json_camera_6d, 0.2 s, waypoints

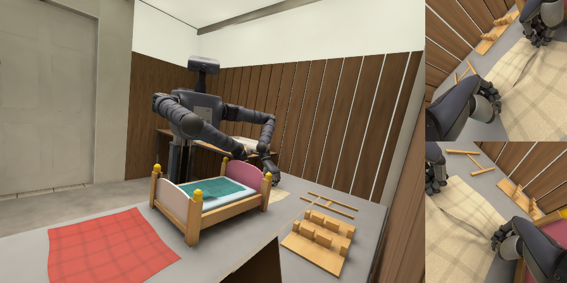R 192 251 957, -12 98 16, 78 20 -60, 2, tips 15 47 121, 20 60 127, 4 68 123, -12 58 122, -27 60 109. L 321 246 1105, -10 99 12, -47 -15 87, 3, tips 16 -42 119, 21 -58 123, 4 -62 123, -12 -64 122, -27 -66 110. Base. Camera 390, 13 -98 -16
{"right": {"position": [0.192, 0.251, 0.957], "rotation": [0.618, -0.049, 0.785, 0.776, 0.196, -0.599], "gripper": 0.002, "thumb": [0.015, 0.047, 0.121], "index": [0.020, 0.060, 0.127], "middle": [0.004, 0.068, 0.123], "ring": [-0.012, 0.058, 0.122], "little": [-0.027, 0.060, 0.109]}, "left": {"position": [0.321, 0.246, 1.105], "rotation": [-0.876, -0.034, -0.482, -0.472, -0.155, 0.868], "gripper": 0.003, "thumb": [0.016, -0.042, 0.119], "index": [0.021, -0.058, 0.123], "middle": [0.004, -0.062, 0.123], "ring": [-0.012, -0.064, 0.122], "little": [-0.027, -0.066, 0.110]}, "base": [0.000, 0.000, 0.000]}

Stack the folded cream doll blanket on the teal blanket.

{"right": {"position": [0.189, 0.254, 0.957], "rotation": [0.616, -0.047, 0.786, 0.776, 0.202, -0.597], "gripper": 0.000, "thumb": [0.018, 0.062, 0.114], "index": [0.020, 0.040, 0.120], "middle": [0.004, 0.068, 0.123], "ring": [-0.012, 0.059, 0.122], "little": [-0.027, 0.061, 0.109]}, "left": {"position": [0.323, 0.247, 1.102], "rotation": [-0.876, -0.031, -0.482, -0.473, -0.143, 0.869], "gripper": 0.000, "thumb": [0.017, -0.049, 0.117], "index": [0.021, -0.053, 0.122], "middle": [0.004, -0.056, 0.123], "ring": [-0.012, -0.059, 0.122], "little": [-0.027, -0.060, 0.110]}, "base": [0.000, 0.000, 0.000]}
